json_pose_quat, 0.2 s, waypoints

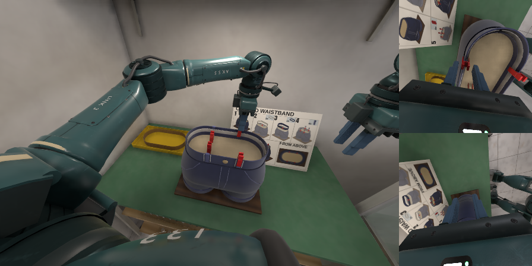R 498 -210 357, -1 0 -100, -98 -22 1, 32. L 546 65 306, 0 0 -100, -98 -21 0, 32. Base. Head 25 40. Camera 107 36 609, 69 32 -64, 42 -91 0
{"right": {"position": [0.498, -0.210, 0.357], "rotation": [0.003, 0.780, -0.625, -0.007], "gripper": 0.032}, "left": {"position": [0.546, 0.065, 0.306], "rotation": [0.000, 0.779, -0.627, 0.000], "gripper": 0.032}, "base": [0.000, 0.000, 0.000], "head": [0.436, 0.699]}

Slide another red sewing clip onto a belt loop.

{"right": {"rotation": [0.000, 0.780, -0.625, -0.008]}, "left": {"position": [0.540, 0.074, 0.319], "rotation": [-0.002, 0.779, -0.628, -0.003]}, "head": [0.433, 0.699]}
